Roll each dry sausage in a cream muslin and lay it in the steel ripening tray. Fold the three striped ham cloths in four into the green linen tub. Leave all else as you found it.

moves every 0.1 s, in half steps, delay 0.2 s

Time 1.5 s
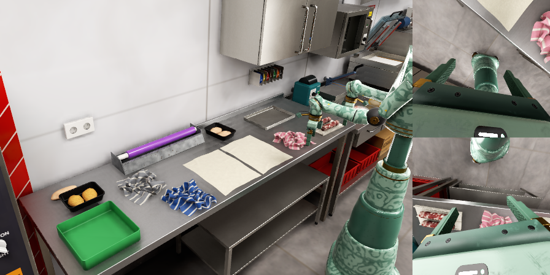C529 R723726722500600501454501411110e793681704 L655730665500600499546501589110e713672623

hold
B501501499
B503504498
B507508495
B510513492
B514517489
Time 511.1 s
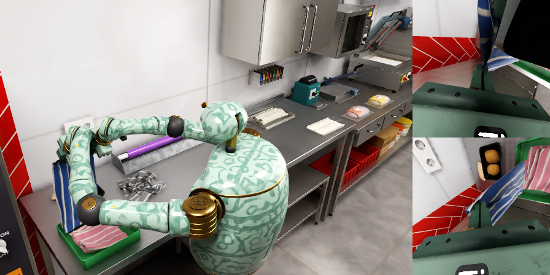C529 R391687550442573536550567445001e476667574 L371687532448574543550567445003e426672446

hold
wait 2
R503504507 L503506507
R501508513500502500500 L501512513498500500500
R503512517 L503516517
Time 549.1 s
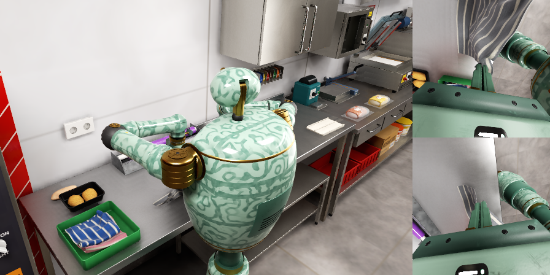C529 R532714616498600502567502426001e604664620 L479714569499600503567503425002e428648518

R500454500e502452500 L500454498e502448500
R500458500e502456500 L500458498e502450500
R500458500e502456500 L500458500e502450500
R500458498e502458500 L500458500e502452500
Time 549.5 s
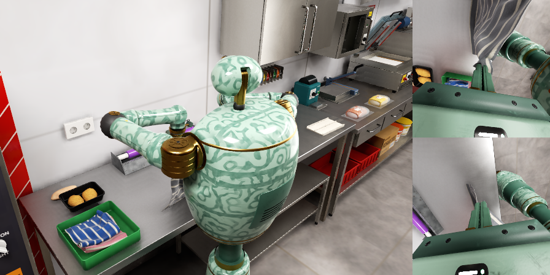C529 R532704616498600502567502426001e604653620 L479704569498600503567503425002e428637518

R500460498e502458498 L500460500e502456500
R500458498e502456498 L500458498e502452500
R500454500e500452500 L500454498e502446500
R500454500e500452500 L502454498e502444500
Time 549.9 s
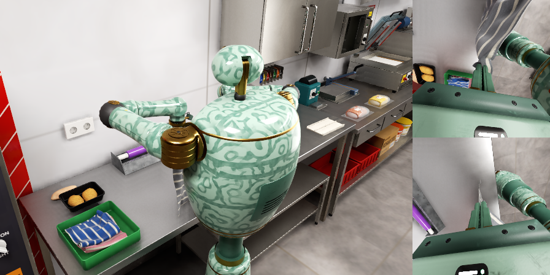C529 R532696616498600502567502426001e604644620 L479696569498600503567503425002e428627518

R500460500e502454500 L500460500e504450503
R500468498e502458498 L500466500e502456502
R500480498e504474499 L500478500e504468501
R500488500e500486500 Le502480502
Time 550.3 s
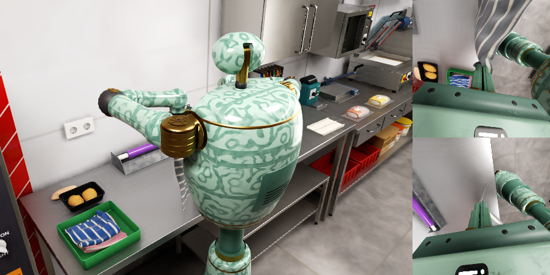C529 R532687616498600502567502426001e604634620 L479687569498600503567503425002e429616518

R500496500
hold
hold
hold
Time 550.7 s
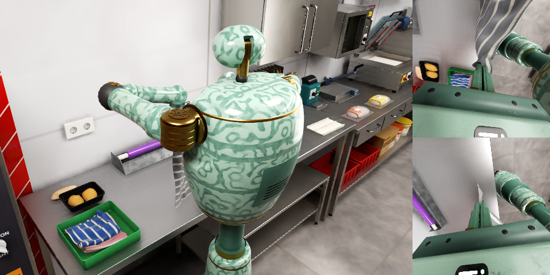C529 R532684616499600502567502426001e604631620 L479684569499600503567503425002e429611518

R500498498
L500498498
hold
hold
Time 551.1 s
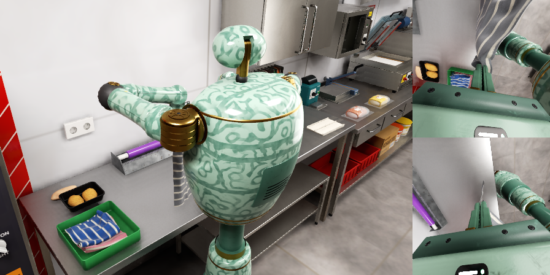C529 R532684616499600502567502426001e604631620 L479684569499600503567503425002e429611518

hold
hold
hold
hold
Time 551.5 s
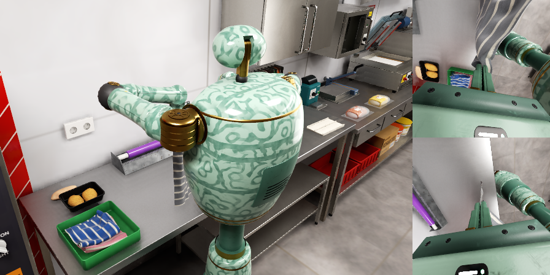C529 R532684616499600502567502426001e604631620 L479684569499600503567503425002e429611518

hold
hold
hold
hold
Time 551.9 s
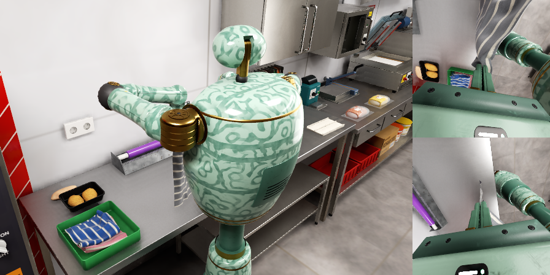C529 R532684616499600502567502426001e604631620 L479684569499600503567503425002e429611518

hold
hold
hold
hold
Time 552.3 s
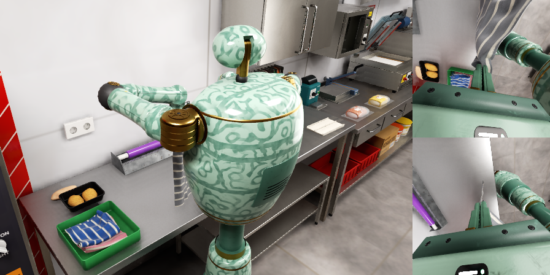C529 R532684616499600502567502426001e604631620 L479684569499600503567503425002e429611518

hold
hold
hold
hold
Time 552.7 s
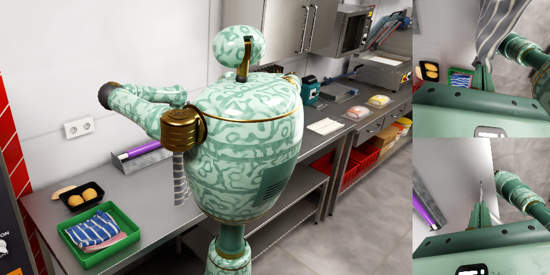C529 R532684616499600502567502426001e604631620 L479684569499600503567503425002e429611518

hold
hold
hold
hold
hold
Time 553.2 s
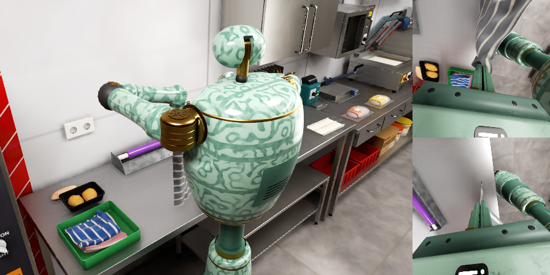C529 R532684616499600502567502426001e604631620 L479684569499600503567503425002e429611518

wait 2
R508500493 L508500493498500500500
R517500489496500497500 L515500489496500497500
R521500486495500497500 L520500484495500495500
R523500486495500495500 L522500482495500495500
R526500485495500495500 L523500480495500495500
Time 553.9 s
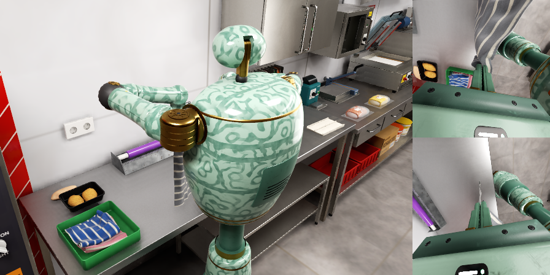C529 R534684615500600500567500426001e605631619 L481684568500600501567501426002e430611519

R528500483493500494500 L523500480493500494500
R530502482493500494500 L525500479493500494500
R530502482493500492500 L527500479493500494500
R530500482493500492500 L529502478493500494500
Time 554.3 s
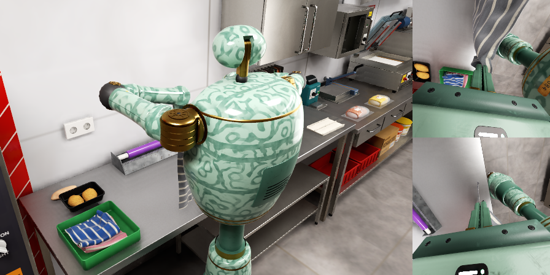C529 R539685612503600496567495426001e609629618 L485685564504600497567495426002e430611519

R530500482493500494500 L529502478491500492500
R533500480493500494500 L527502477491500492500
R533502480493500492500 L527500477493500492500
R530500482491500492500 L527500479493500494500
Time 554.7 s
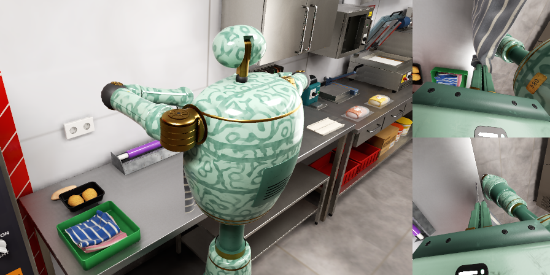C529 R545685608507599492567489426001e612628617 L491685559508599491566488426002e431612520

R528500481493500494500 L527500479493500494500
R528500483493500494500 L525500479493500494500
R528502483493500492500 L525500479493500494500
R526500483493500494500 L523500480493500494500
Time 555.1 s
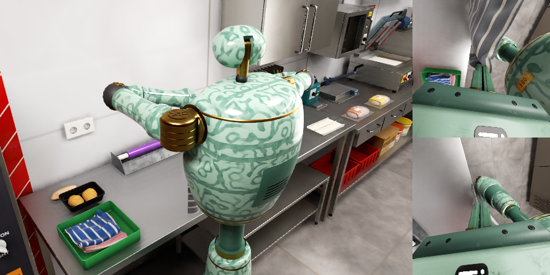C529 R551685604512598487566482427001e616626615 L497685555512598487566482427002e432613522

R526500485495502495500 L520500482493500494500
R523500486495500495500 L520500484495500495500
R519500490495500495500 L517500487497500495500
R511500494 L510500492
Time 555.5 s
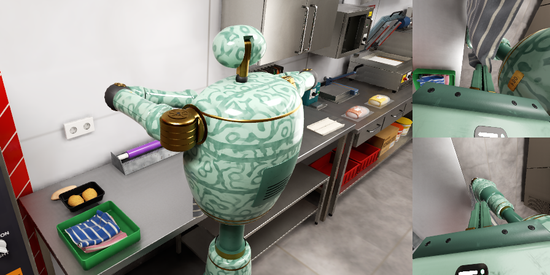C529 R557686601515597483565477428001e620625613 L501685551516597482565476428002e433614523

R503500496 L503500496498500500500
hold
hold
hold
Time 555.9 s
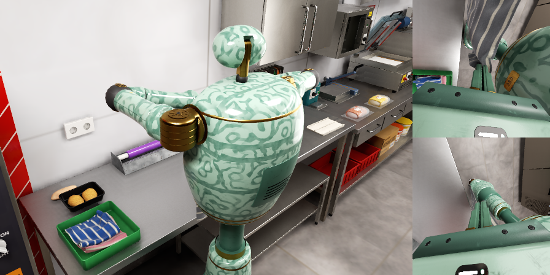C529 R559686600517597481565474428001e621624613 L503686550517597481565474428002e434614523

hold
hold
R502498500 L498498498
R504498503 L496498497
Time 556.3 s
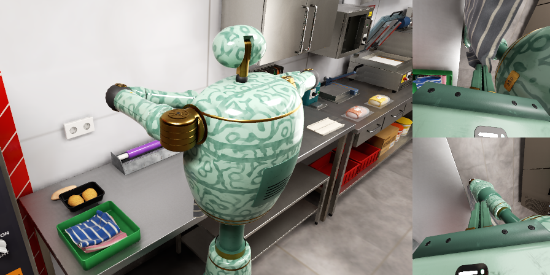C529 R559686600517597481565474428001e621624613 L503686550517597481565474428002e434614523

R504500503 L497500495
R504500503 L497500495
R505500503 L497500495
L497498495
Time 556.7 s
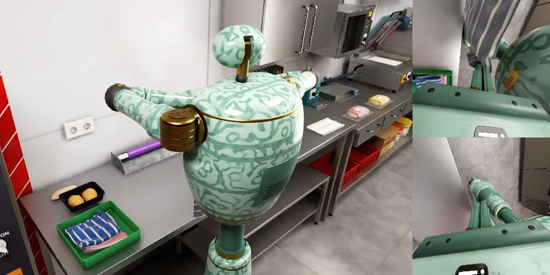C529 R559686600517597481565474428001e621624612 L503685549517597481565474428002e433614523

R504498503 L497500495
R504498503 L497500495
R504500503 L497500495
R504500503 L497498495
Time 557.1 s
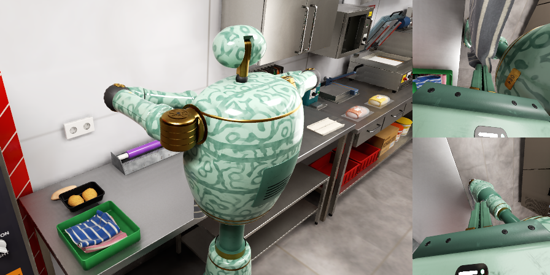C529 R560686601517597481565474428001e622623612 L502686549517597481565474428002e433614522

R505500503 L495498497
L495498497
R504498501 L497500495
R504498503 L497500495
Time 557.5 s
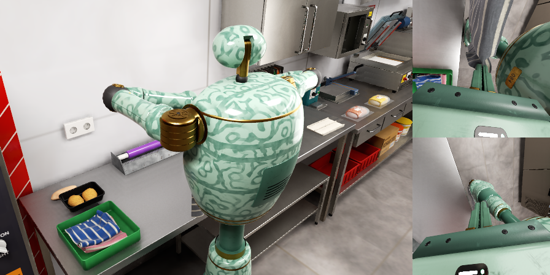C529 R561686602517597481565474428001e623623611 L501685548517597481565474428002e432614521

R504498503 L497500495
R504500503 L497500495
R500500498 L500500500
hold
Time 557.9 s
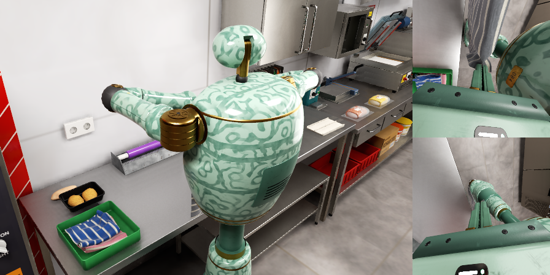C529 R561686603517597481565474428001e623623611 L500686547517597481565474428002e431614521

L502498500
hold
hold
hold
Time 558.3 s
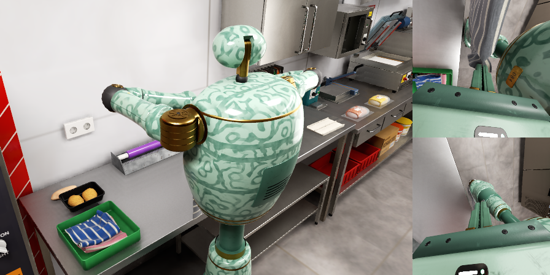C529 R561686602517597481565474428001e623623611 L500686547517597481565474428002e431614521

hold
hold
hold
hold
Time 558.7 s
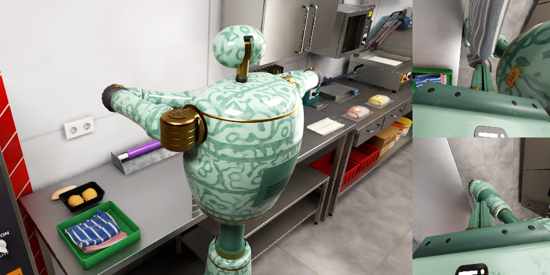C529 R561686602517597481565474428001e623623611 L501685547517597481565474428002e431614521

hold
hold
hold
hold
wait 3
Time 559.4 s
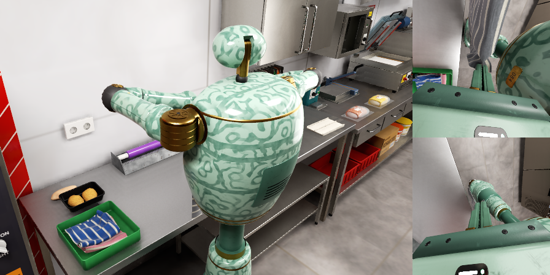C529 R561686602517597481565474428001e623623611 L501685547517597481565474428002e431614521

hold
R500506500e500508500 L500506498e500502500
R500518500e500520500 L500518500e502506500
R500532498e502538498 L500532500e502518502
R500542498e502546498 L500542500e502528502
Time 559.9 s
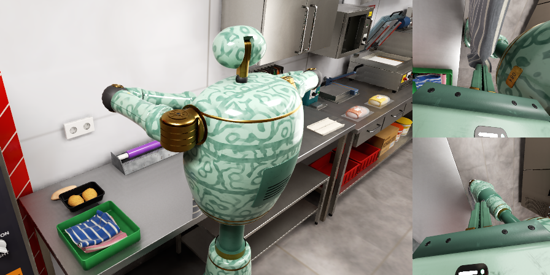C529 R561687602517597481565474428001e623623611 L501687547517597481565474428002e431614521

R500552500e502550498 L500552498e504536501
R500546500e500544500 L500546500e502536502
R500542500e500542500 L500542500e500534500
R500536500e500540500 L500536500e500530500
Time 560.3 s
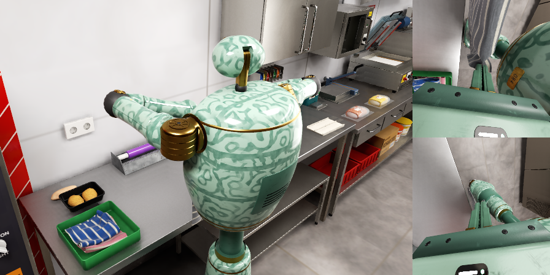C529 R561695602517597481565474428001e623632611 L501695547517597481565474428002e432620522

R500538498e502542498 L500538498e500534500
R500536498e502538498 L500536498e500530498
R500534498e500534500 L500532498e500528500
R500534500e500532502 L498532500e500528500
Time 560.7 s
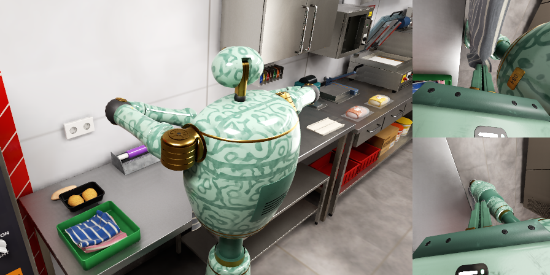C529 R561703602517597481565474428001e623641611 L501703547517597481565474428002e432627522

R500540500e502540500 L498540500e500536500
R500540500e500544500 L500542500e500538500
R500540498e502546498 L500542498e500538502
R500534500e500538500 L500536498e500530500
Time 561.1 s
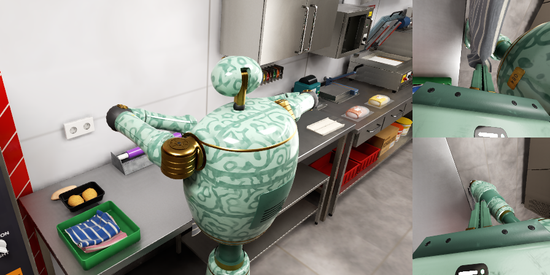C529 R561712602517597481565474428001e623648611 L500712547517597481565474428002e432633522

R502536498e502536500 L500534498e500530502
R500536500e502540500 L500534498e500532502
R500528500e504540499 L500528500e500526500
R500516500e502524500 L500516500e500512500
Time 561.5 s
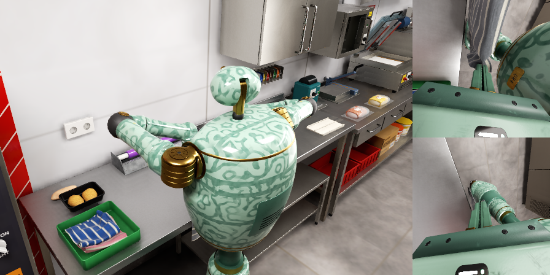C529 R561720602517597481565474428001e623657611 L500720547517597481565474428002e433641523

Re502508500
hold
hold
hold
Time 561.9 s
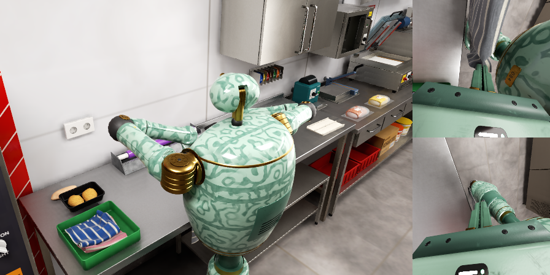C529 R561723602517597481565474428001e624662611 L500723547517597481565474428002e433644523

R500500500
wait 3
R497504505502500502500 L497504505502500500500
R492508511504500503500 L492508511504500503500
R489510514505500503500 L489510514505500505500
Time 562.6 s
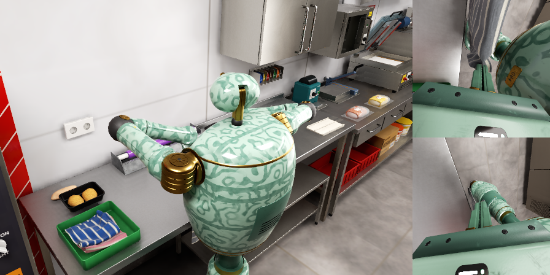C529 R561723602517597481565474428001e623662611 L500723547517597481565474428002e433644523

R487510516507500506500 L487512516507500506500
R487512516507500506500 L486512518507500506500
R487512516505500505500 L486512518505500505500
R486512518505500505500 L486512518505500505500
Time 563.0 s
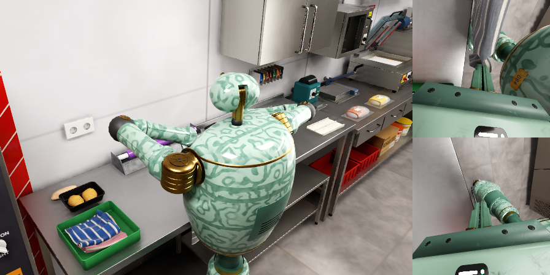C529 R559725605514598484566479428001e623663611 L498725550514598484565478427002e433644523

R486512519507500506500 L484514519507500506500
R484514519507500506500 L483514521509500506500
R483514521507500506500 L483514521507500506500
R483514521509502506500 L483514521507500506500
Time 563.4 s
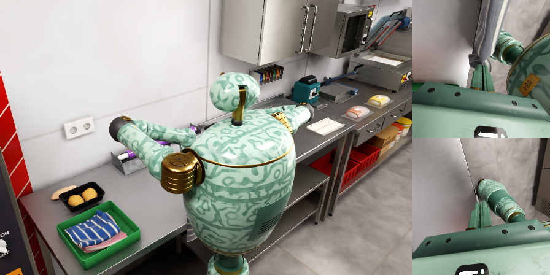C529 R556728609511599488566484427001e622665612 L495728554511599488566484427002e433645524

R483514521509502508500 L483514521507500506500
R481514523509500508500 L481514523509500508500
R481514525509500508500 L481514523509500508500
R481514525509500508500 L481514525509500508500
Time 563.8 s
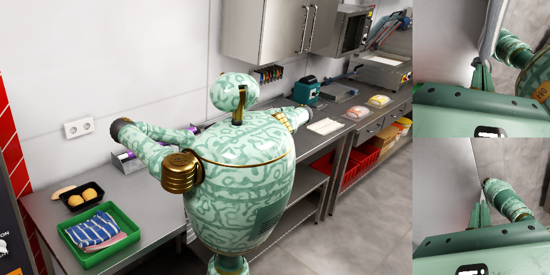C529 R553731613506600493566491426001e620667612 L492731559507600493567490426002e434647524

R481514525509500508500 L481514525509500508500
R481514525509500508500 L479514524509500508500
R479514524509500508500 L479516524509500508500
R478514526509500508500 L479516524509500508500
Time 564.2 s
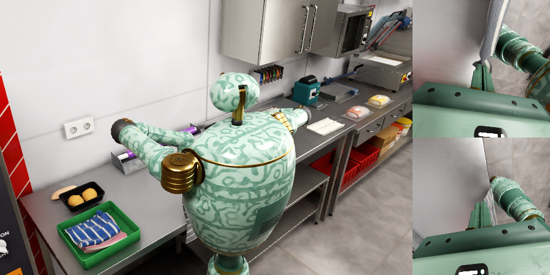C529 R549734619501600499567499426001e619669613 L488734564501600499567498426002e434648525

R478514526509500508500 L478514526509500508500
R478514526509500508500 L478512528511500508500
R478512526509500508500 L478510528511500508500
R478510526509500508500 L476510526509500508500
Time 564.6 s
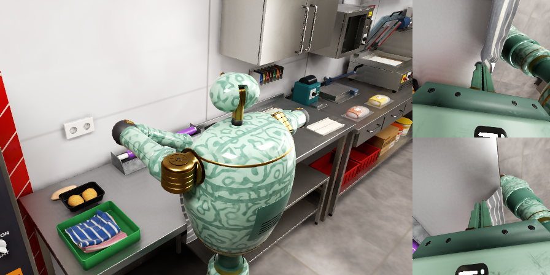C529 R544737624495600505567506426001e617672613 L483737569496600504567506426002e435650526

R478510526509500508500 L476510526507500508500
R476510528509500506500 L476510526509500508500
R476510528509500506500 L476510528509500506500
R476508528509500508500 L476510528509500506500
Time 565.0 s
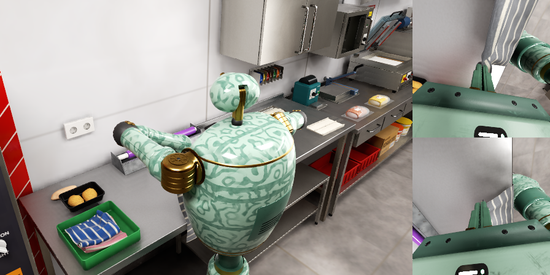C529 R540739629491599510567513427001e615674613 L479739574491599510566513426002e436651526

R478508526509502508500 L476508528509500508500
R476508526509502508500 L476508526509500508500
R476506528509500508500 L476508526507500506500
R476506528509500506500 L476506526507500506500
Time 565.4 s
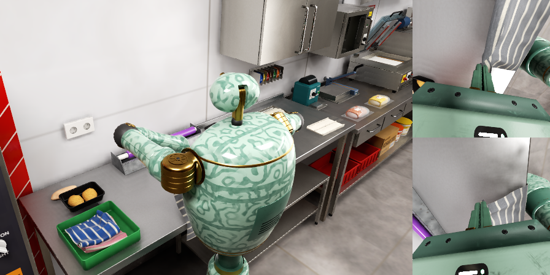C529 R534742636486598516565521427001e612677614 L474742581486598516565521427002e436653527

R476504526507500506500 L476504528509500508500
R478504526507500506500 L476504526509500508500
R478504526507500508500 L476504526507500508500
R479504524507500506500 L477504524505500505500
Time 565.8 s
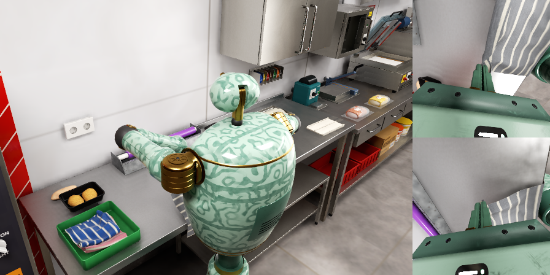C529 R529743641482596521564528429001e609680614 L469743587482596521564528429002e437655527

R477502524507500506500 L479502524505500503500
R477502524 L479502522505500503500
R479502522505500503500 L479502522505500505500
R481502523505500503500 L479502522
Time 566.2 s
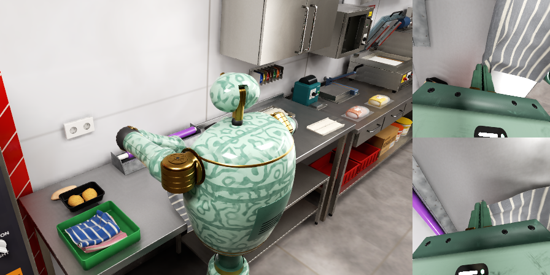C529 R525744646478594524563533430001e606683615 L465744591478595524563533430002e437657528

R481500521503500505500 L479500522504500503500
R481500521503500505500 L481500521505500503500
R481500521504500503500 L482500519505500503500
R482500519504500503500 L482500519504500503500
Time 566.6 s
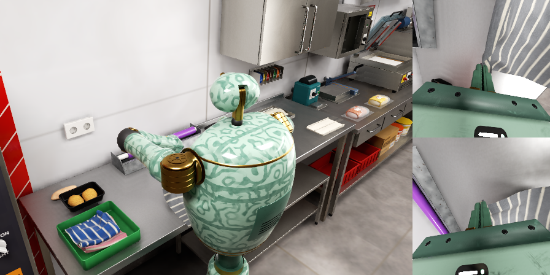C529 R520745651475593527562537431001e602685615 L460745597476593527562536431002e438659528

R482500519504500503500 L482500519504500503500
R484500517504500503500 L484500517504500503500
R484498517504500503500 L484500517504500503500
R487498516504500503500 L487498516504500503500
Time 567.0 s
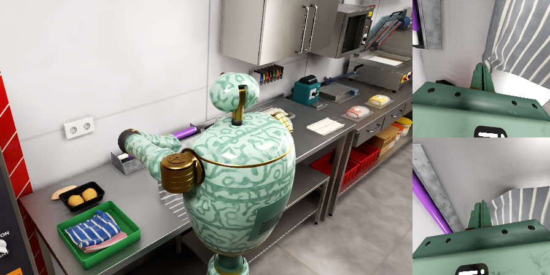C529 R517745656474592529562539432001e599686616 L456745601474592529562539432002e439660528

R489498514504500503500 L489498514504500503500
R492498507 L492498509
hold
hold
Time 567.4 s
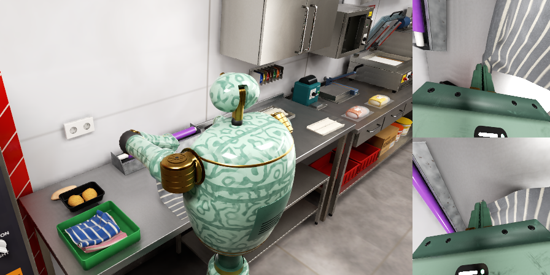C529 R514745659472591531561542433001e596687616 L453745604473591531561542433002e440662529

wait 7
R500500500
hold
hold
hold
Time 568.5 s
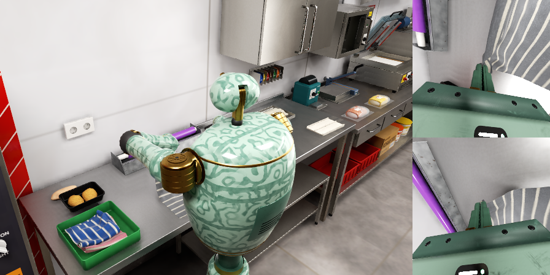C529 R513745660472591531561542433001e595688616 L453745605472591532561542433002e440662529

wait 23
R502498498
R506496493 L504496493
R509494488 L509494488498500500500
R512492484498500498500 L512494482
R513492484 L512494482498500500500
R514494482 L512494480498500500500
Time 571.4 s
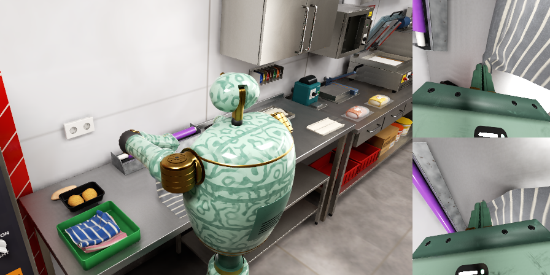C529 R514745659472591531561542433001e597687616 L453745604472591532561542433002e439661529

R514496481498500498500 L514494481496500497500
R515496479496500497500 L517494479
R517496479 L517496479496500497500
R517498479498500498500 L515498479
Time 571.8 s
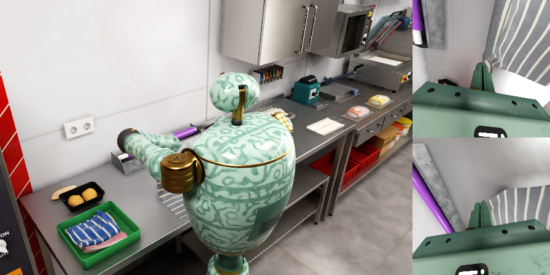C529 R517744655473591530562540432001e600686616 L456743600473592530561540432002e438659528

R517498479496500497500 L515500477496500499500e498488500
R517500477496500497500 L516500475496500497500
R517502475496500497500 L517502475496500497500
R517504475497500495500 L517504475495500497500
